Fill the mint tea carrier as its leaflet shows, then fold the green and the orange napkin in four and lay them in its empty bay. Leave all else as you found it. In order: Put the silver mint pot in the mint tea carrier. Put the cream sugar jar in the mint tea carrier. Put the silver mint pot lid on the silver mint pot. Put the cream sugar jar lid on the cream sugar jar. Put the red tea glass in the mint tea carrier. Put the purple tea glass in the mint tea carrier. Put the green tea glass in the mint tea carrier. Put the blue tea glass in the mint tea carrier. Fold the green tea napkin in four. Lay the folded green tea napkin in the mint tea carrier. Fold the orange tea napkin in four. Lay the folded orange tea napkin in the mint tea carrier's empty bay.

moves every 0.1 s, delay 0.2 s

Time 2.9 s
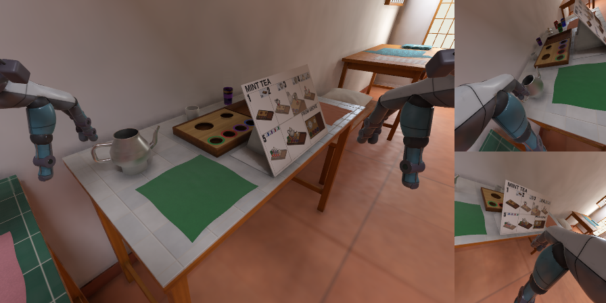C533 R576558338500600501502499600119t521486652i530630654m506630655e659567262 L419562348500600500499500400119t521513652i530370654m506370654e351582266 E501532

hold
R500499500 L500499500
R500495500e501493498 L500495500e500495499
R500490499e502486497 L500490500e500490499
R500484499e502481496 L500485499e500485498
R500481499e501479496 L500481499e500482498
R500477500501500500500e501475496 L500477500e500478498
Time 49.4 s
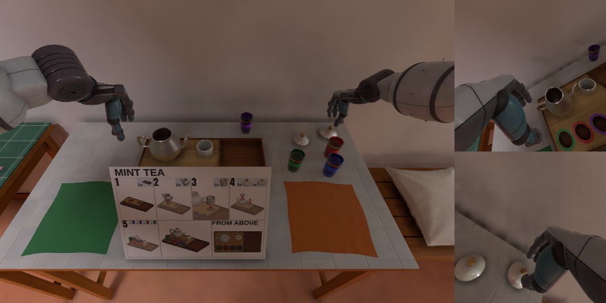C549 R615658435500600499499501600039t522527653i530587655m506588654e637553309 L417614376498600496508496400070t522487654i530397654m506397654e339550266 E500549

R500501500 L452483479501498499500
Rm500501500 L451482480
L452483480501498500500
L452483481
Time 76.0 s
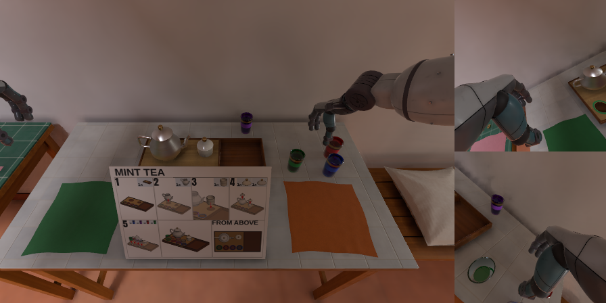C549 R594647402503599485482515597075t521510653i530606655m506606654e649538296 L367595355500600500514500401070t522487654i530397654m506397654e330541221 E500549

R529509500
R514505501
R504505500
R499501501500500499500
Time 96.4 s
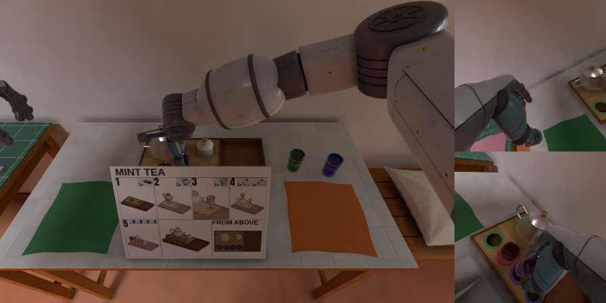C549 R462650369509597478466524591048t522523653i530591655m505592654e571543340 L367596355500600500514500401070t522487654i530397654m506397654e330541221 E500549

R501502495
R502502495
R502502495
R502503495501499500500
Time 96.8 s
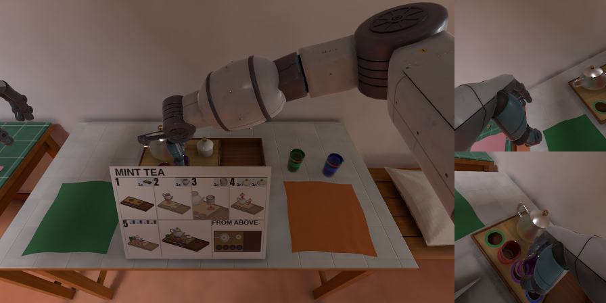C549 R462651367509597478466524591048t522523653i530591655m505592654e571544340 L367596355500600500514500401070t522487654i530397654m506397654e330541221 E500549

R501504498
R501505500500500500500t501521496
R500506501
R500506502
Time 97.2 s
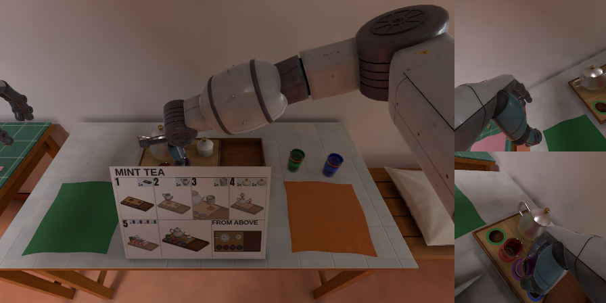C549 R463653366509597478465523591048t522523653i530591655m505592654e572545340 L367596355500600500514500401070t522487654i530397654m506397654e330541221 E500549

R501505502
R501505501
R500505499
R499505498
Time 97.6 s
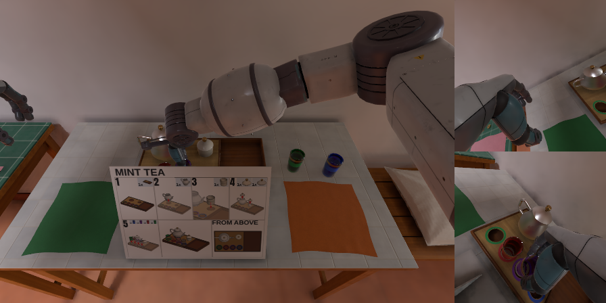C549 R463656367509597478466524591048t522523653i530591655m505592654e572547340 L367596355500600500514500401070t522487654i530397654m506397654e330541221 E500549

R500505499
R500506500
R500506500
R500505500e497500501
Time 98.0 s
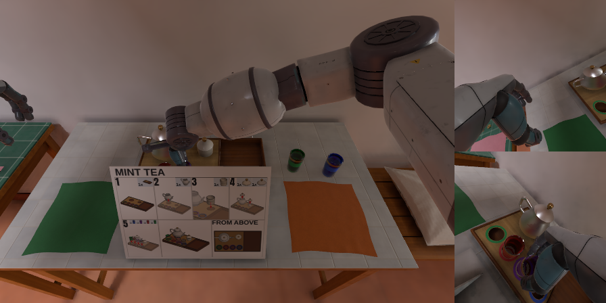C549 R463658366509597478466523591048t522523653i530591655m505592654e571549340 L367596355500600500514500401070t522487654i530397654m506397654e330541221 E500549

R500505500
R500505500
R500506500
R500506500
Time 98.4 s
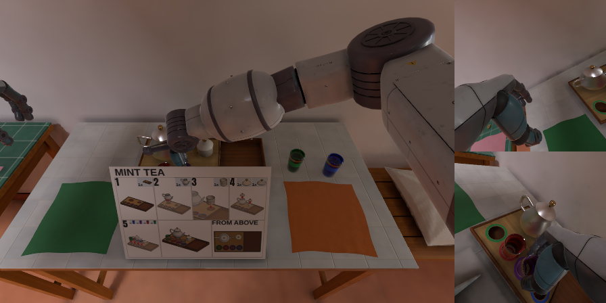C549 R463660366509597478466523591047t522524653i530590655m505592654e571549340 L367595355500600500514500401070t522487654i530397654m506397654e330541221 E500549

R500499500
hold
R500500499
R500500499
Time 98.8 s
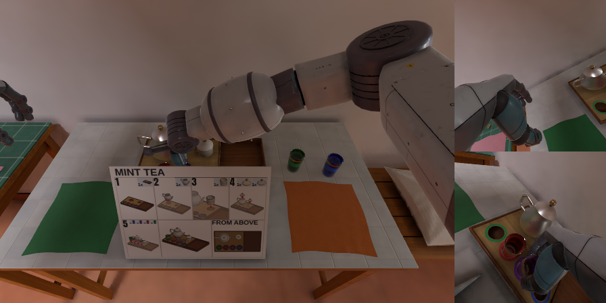C549 R463660367508597479466523591046t522524653i530589655m505592654e571550340 L367596355500600499514499401070t522487654i530397654m506397654e330541221 E500549

hold
Rt500520496m501491498
Rt500516497i499488497m501493498
R500500499t500506499i500496499m500497499
Rt501500500i500501500m499500500
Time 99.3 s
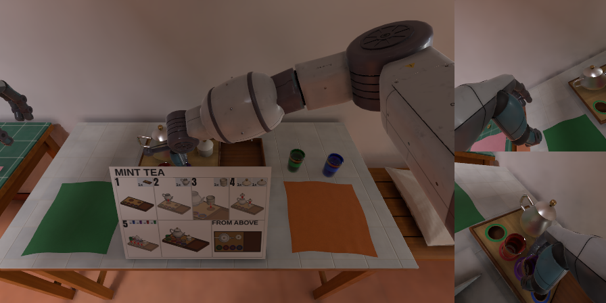C549 R463661366509597479466523591048t522523653i530590654m505592654e571550340 L367595355500600500514500401070t522487654i530397654m506397654e330541221 E500549

Rt500499500m500501500
hold
Rt500499500i500501500m500501500
Rt500498500i500502500m500502500
Rt500494500i500508500m500506500
Rt500491500i500511500m501511500
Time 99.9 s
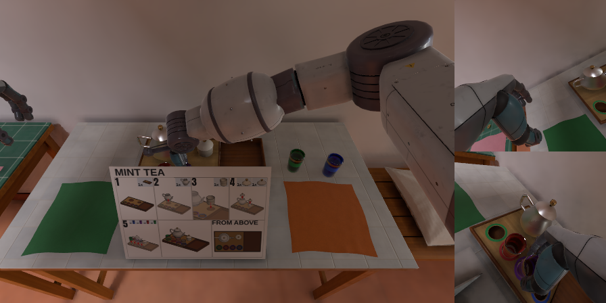C549 R463660366509597478466523591051t522522653i531592655m505594654e571550340 L367595355500600500514500401070t522487654i530397654m506397654e330541221 E500549

Rt500494500i499508500m501507500
Rm500503500
Rm500499500
hold
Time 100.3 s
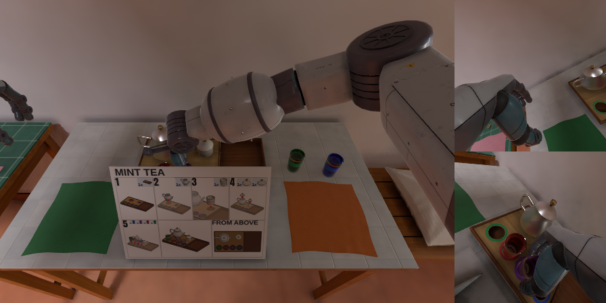C549 R463660366509597478466523591068t522514653i530602655m506603654e571550340 L367595355500600500514500401070t522487654i530397654m506397654e330541221 E500549

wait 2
R501487500
R504473501t500498500i500502500m500502500
R515462504500501500500t500496500i500504500m500504500e518473498
R528463504e528471495
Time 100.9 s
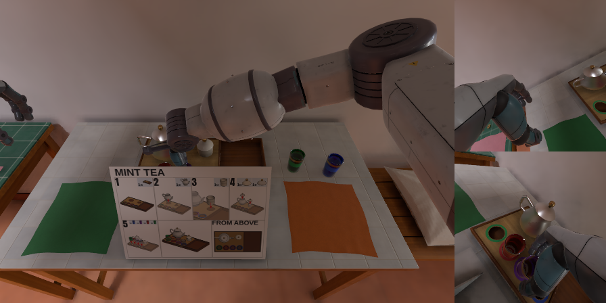C549 R464655366509597479466523591069t522514653i530603655m506603654e573547340 L367595355500600500514500401070t522487654i530397654m506397654e330541221 E500549

R541471507498502500500e538476492
R550483509498503499500e543484489
R555494510498504499500e544492487
R554498511498503500500e544494485
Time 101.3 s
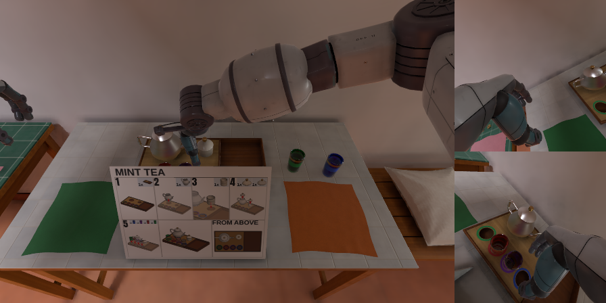C549 R479643369508597477468524592075t522510653i530606655m506606654e588537337 L367595355500600500514500401070t522487654i530397654m506397654e330541221 E500549

R554502511498503500500e542496484
R554503510498503499500e540498483
R554503510e538498481
R555503510499502499500e537498480
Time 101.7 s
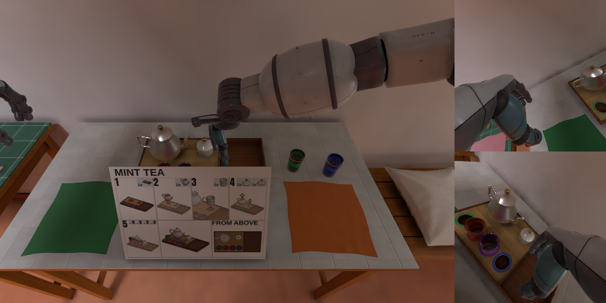C549 R502643373507596475473526593076t522510653i530606655m506606654e606535330 L367595354500600500514500401070t522487654i530397654m506397654e330541220 E500549

R555504510499503499500e536499479
R554506509498503500500e534500479
R554503511499503500500e532499478
R554503511499503499500e530500478
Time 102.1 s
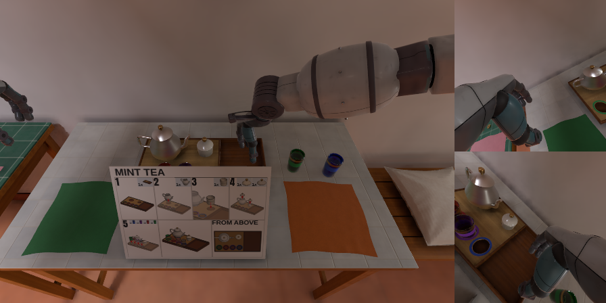C549 R525645378507596473476528593076t522510653i530606655m506606654e621535321 L367595355500600500514500401070t522487654i530397654m506397654e330541221 E500549

R554504510499503499500e528501479
R554505509499503499500e526501479
R554506510499503500500e524502479
R551506510499503500500e520502481
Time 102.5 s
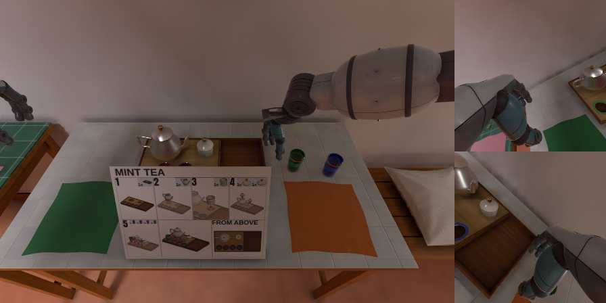C549 R548646382506596471480529594076t522510653i530606655m506606654e634535312 L367596355500600499514499401070t522487654i530397654m506397654e330541221 E500549

R540510506
R526511504499501499500
R513507503
hold
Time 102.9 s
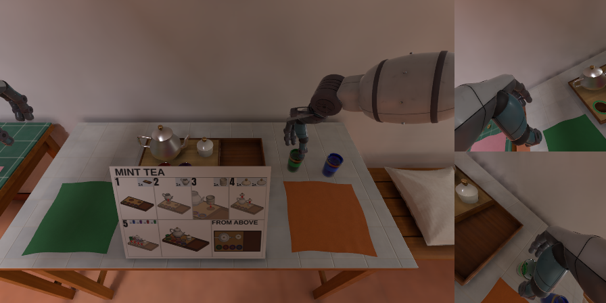C549 R565650386505595470483531594076t522510653i530606655m506606654e640537306 L367596355500600500514500401070t522487654i530397654m506397654e329541221 E500549

R500501500
hold
R500501500
hold
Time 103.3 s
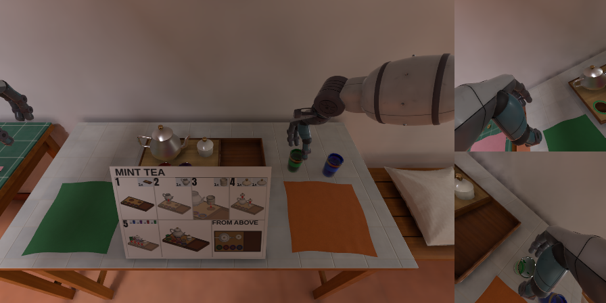C549 R566651386506595470483531594076t522510653i530606655m506606654e641537306 L367596355500600500514500401070t522487654i530397654m506397654e330541221 E500549

R500502500
R500511500
R499522499
R500526499e495511506
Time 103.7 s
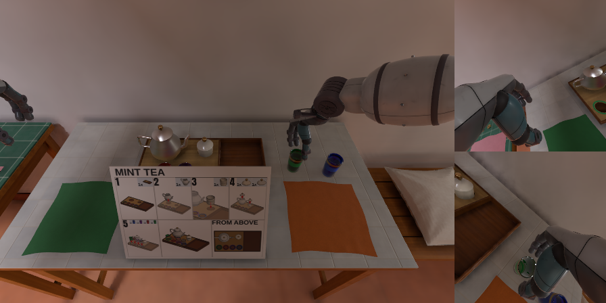C549 R566653386506595470483531594076t522510653i530606655m506606654e640538306 L367596355500600500514500401070t522487654i530397654m506397654e330541221 E500549

R500523500e495509505
R500513500e497506503
R500504500
hold
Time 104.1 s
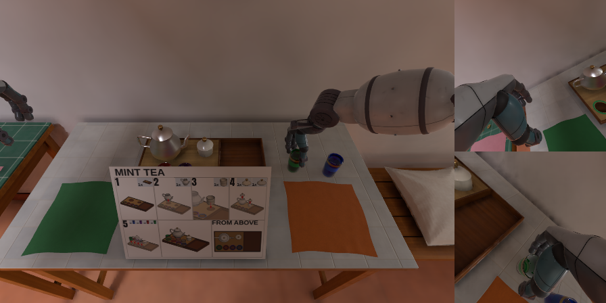C549 R566662385506595469483531593076t522510653i530606655m506606654e638542308 L367596355500600500514500401070t522487654i530397654m506397654e330541221 E500549

Rt500503500i500499500m500498500
Rt500506500i500495500m500495500
hold
Rt500505500i500495500m500495500
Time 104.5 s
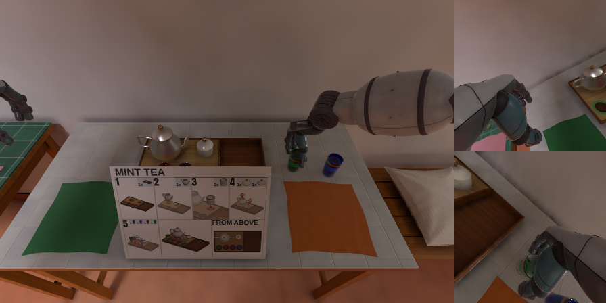C549 R566662386506595470483531594071t522513653i530605655m506604654e638543308 L367595355500600500514500401070t522487654i530397654m506397654e330541221 E500549

Rt500504500i500495500m500495500
R500500500i500495500m500495500
Rt500503500i500495500m500495500
Rt500504500i500495500m500495500
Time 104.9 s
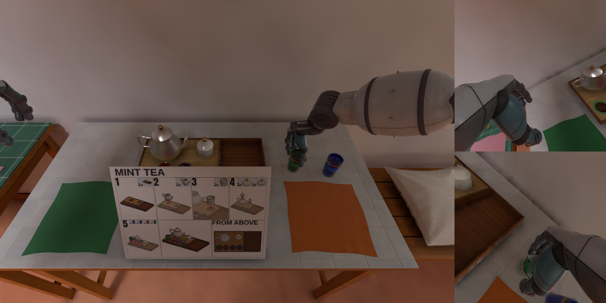C549 R566662385506595470483531594059t522518653i530598655m506598654e638543308 L367596355500600500514500401070t522487654i530397654m506397654e330541221 E500549

Ri500495500m500495500
Rt499504500i500495500m500495500
Rt500504500i500498500m500499500
Rt501513498i500493499m500497499
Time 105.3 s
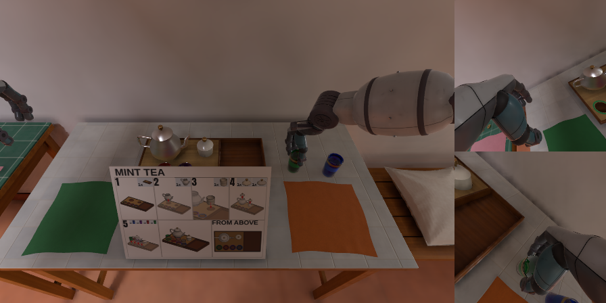C549 R566662386506595470483531594053t522520653i530593655m506593655e638543308 L367596355500600500514500401070t522487654i530397654m506397654e330541221 E500549

Rt502521496i500488497m500495498
Rt501521496i500487497m500493498
Rt501520496i500485497m500490498
hold
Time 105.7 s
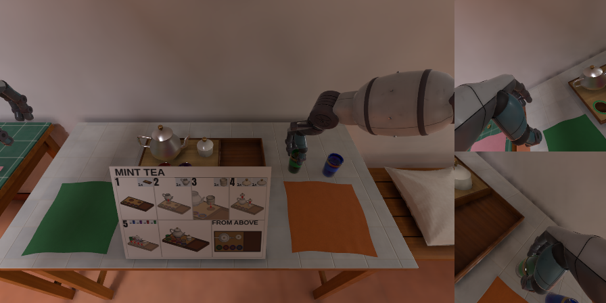C549 R566662385506595470483531594046t522525653i530591654m506593654e638543308 L367596355500600500514500401070t522487654i530397654m506397654e330541221 E500549

hold
Rt501520496
hold
R499498500
R493489499500499500500
R485478498
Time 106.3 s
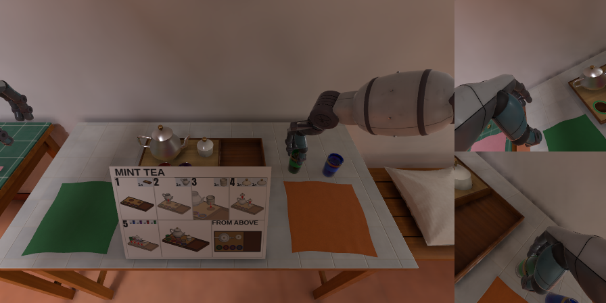C549 R566662385506595470483531594046t522525653i530590654m505592655e638543308 L367595355500600500514500401070t522487654i530397654m506397654e330541221 E500549

R470473497501497500500e493486507
R457474495501496500500e485486513
R449478494500496500500e480489517
R447478495500496501500e477490518
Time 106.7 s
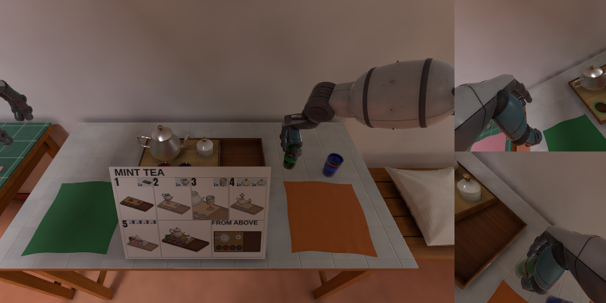C549 R554652384507595471480530593046t522525653i530590654m505592655e635538311 L367595355500600499514499401070t522487654i530397654m506397654e329541221 E500549

R446484493500496501500e475493520
R447484494501496500500e473493520
R447484493501496500500e470493521
R447483493501497501500e469492520
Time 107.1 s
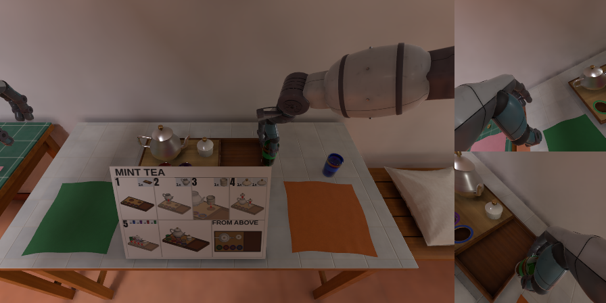C549 R532644381508596472474529592046t522525653i530590654m505592655e625534319 L367596355500600499514499401070t522487654i530397654m506397654e330541221 E500549

R446483493500497501500e468493519
R446483494500496501500e466493519
R447484494501496500500e464493518
R447485493501497500500e463494517
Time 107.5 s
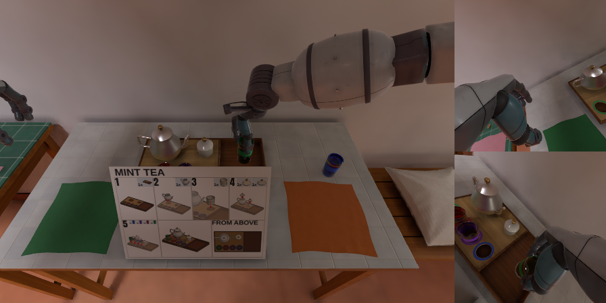C549 R510637378509596473469528591046t522525653i530590654m505592655e611531327 L367595355500600500514500401070t522487654i530397654m506397654e330541221 E500549

R447482494501497501500e462493515
R447484493501497501500e461494514
R447484493501496501500e460495513
R447484493501496501500e459494512
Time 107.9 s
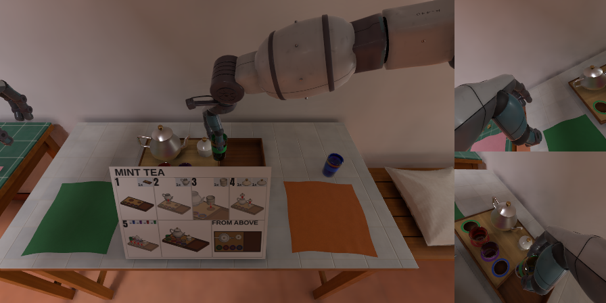C549 R487631375510596475465527590046t522525653i530590654m505592655e595528334 L367595355500600499514499401070t522487654i530397654m506397654e330541221 E500549

R447483494501497501500e457494511
R447484493501497500500e456495509
R447483494501496500500e456496507
R447484493501496501500t502521496m501490497e456496505
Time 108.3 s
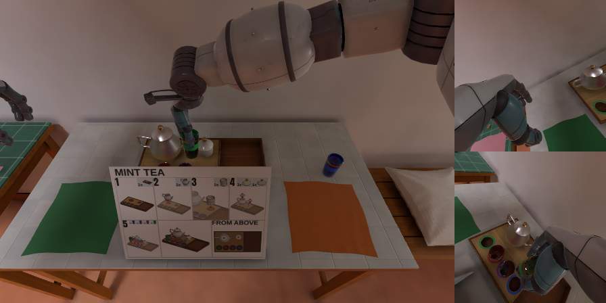C549 R465624372511597476461526588046t522525653i530590654m505592655e577526338 L367595354500600499514499401070t522487654i530397654m506397654e330541221 E500549

R446488492501496501500e455498504
R446491493501496501500e454501503
R448502493501496501500e454508502
R452516494501496501500e455515501
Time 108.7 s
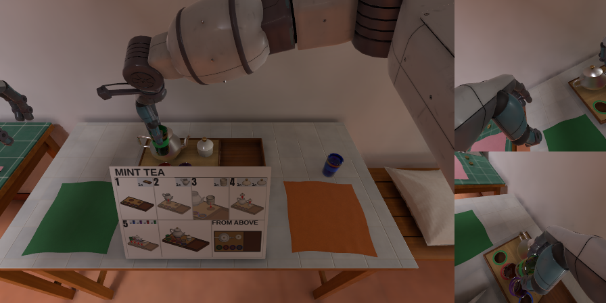C549 R442619370511597478455525586046t522525653i530590654m506592654e557525340 L367595355500600499514499401070t522487654i530397654m506397654e330541221 E500549

R463532495e466533501
R475545497e481558502
R489553498e495575501
R497554499501499501500e501570498
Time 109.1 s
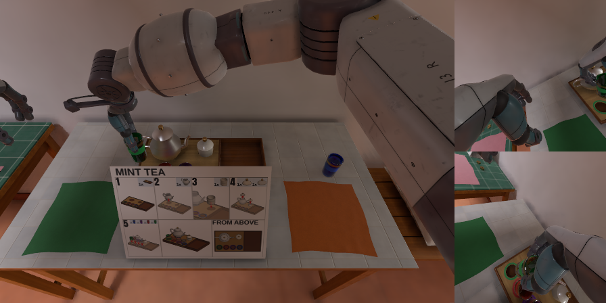C549 R426630368512597479452525584046t522525653i530590654m506592654e543539341 L367596355500600500514500401070t522487654i530397654m506397654e330541221 E500549

R501544500e503553495
R502531500501500500500e502539494
R502517499e502523496
R501508499
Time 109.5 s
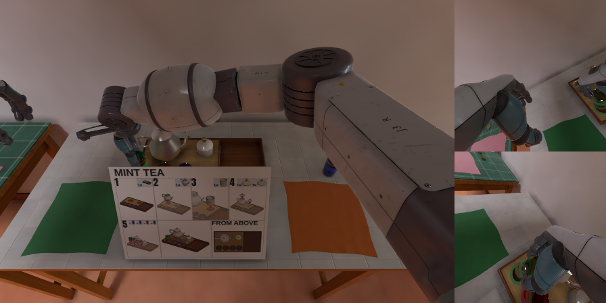C549 R424648367512597479451524584046t522525653i530590654m506592654e542563339 L367595355500600500514500401070t522487654i530397654m506397654e329541221 E500549

hold
hold
hold
R500500500
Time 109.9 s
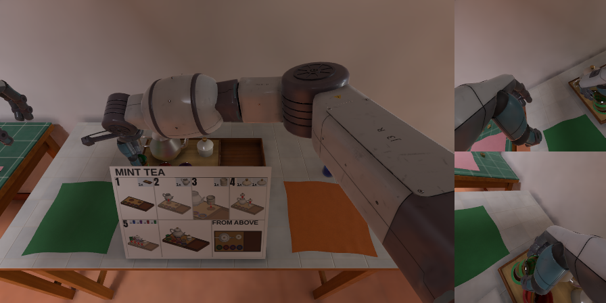C549 R425650367512597479451524584046t522525653i530590654m506592654e543565339 L367595355500600500514500401070t522487654i530397654m506397654e330541221 E500549

hold
R501501498502501499500
R502502496503501499500
R502502495504501499500
R503502495504502498500
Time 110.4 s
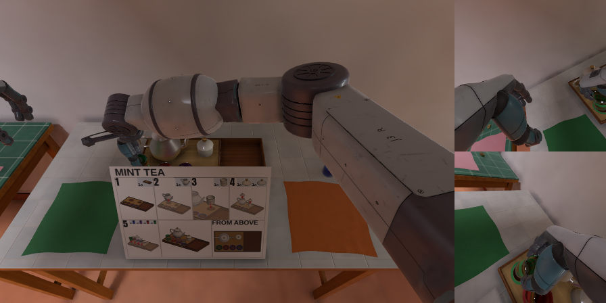C549 R425651367512597481452523585046t522525653i530590654m506592654e543565339 L367596355500600500514500401070t522487654i530397654m506397654e330541221 E500549

R502504497
R501505500
R501506501
R500505501t503521496i499487497
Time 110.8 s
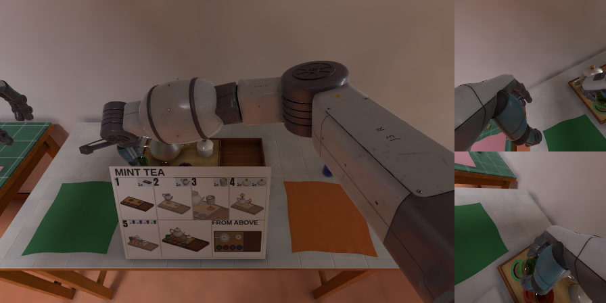C549 R426652366514598485454520587046t522525653i530590654m506592654e543565339 L367595355500600500514500401070t522487654i530397654m506397654e330541221 E500549

R500506501
R500505501
R500505500
R500505500e501508499
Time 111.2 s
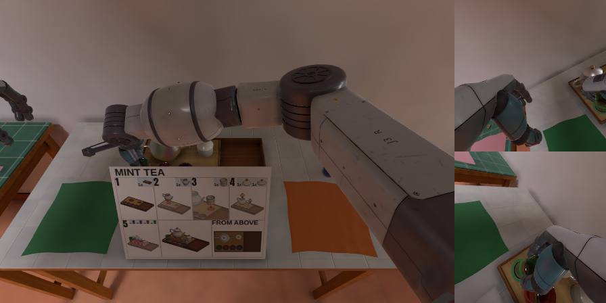C549 R426655366514598485454520587046t523525653i530590654m506591654e543567338 L367595355500600500514500401070t522487654i530397654m506397654e330541221 E500549

R500505499e502511498
R500506499e502511498
R500505500e501508498
R500506500e501508497
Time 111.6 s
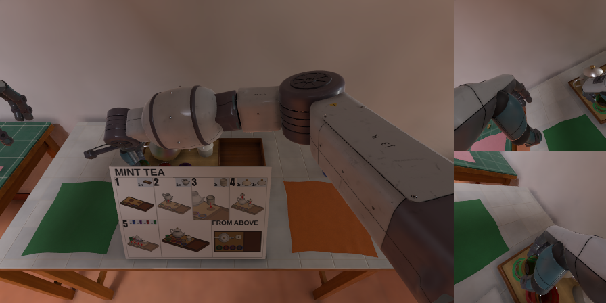C549 R426657366514598485454520587046t523524653i530590654m506591654e543571337 L367595354500600499514499401070t522487654i530397654m506397654e330541221 E500549

R500506500e501508497
R500506500
R500506500
R500505500
